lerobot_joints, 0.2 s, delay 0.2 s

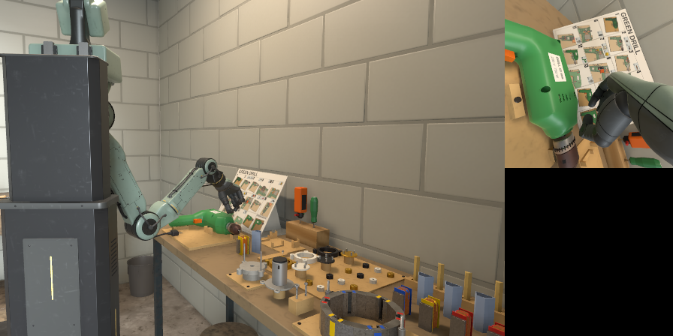R joints 48 19 111 -2 -85 -31, 480 -455 99, -11 -37 -92, 91 -41 6, 9, tips 22 36 128, 24 76 130, 7 53 90, -14 48 80. Torso joints 644. Base. Camera -1029 -437 431, 99 -6 -9, -6 -100 1
{"j1.pos": 47.7, "j2.pos": 18.9, "j3.pos": 111.2, "j4.pos": -1.5, "j5.pos": -84.6, "j6.pos": -30.7, "grip.pos": 8, "thumb_x.pos": 21.9, "thumb_y.pos": 36.3, "thumb_z.pos": 128.3, "index_x.pos": 23.7, "index_y.pos": 76.4, "index_z.pos": 130.3, "middle_x.pos": 7.5, "middle_y.pos": 52.6, "middle_z.pos": 89.6, "ring_x.pos": -13.7, "ring_y.pos": 48.2, "ring_z.pos": 80.0, "t1.pos": 643.5, "forward.pos": 0.0, "left.pos": 0.0, "turn_left.pos": 0.0}

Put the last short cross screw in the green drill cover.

{"j1.pos": 60.5, "j2.pos": 17.7, "j3.pos": 111.7, "j4.pos": 8.5, "j5.pos": -84.0, "j6.pos": -42.6, "grip.pos": 8, "thumb_x.pos": 21.9, "thumb_y.pos": 36.0, "thumb_z.pos": 128.4, "index_x.pos": 23.0, "index_y.pos": 76.0, "index_z.pos": 130.9, "middle_x.pos": 7.4, "middle_y.pos": 52.7, "middle_z.pos": 89.7, "ring_x.pos": -13.7, "ring_y.pos": 48.2, "ring_z.pos": 80.1, "t1.pos": 643.5, "forward.pos": 0.0, "left.pos": 0.0, "turn_left.pos": 0.0}
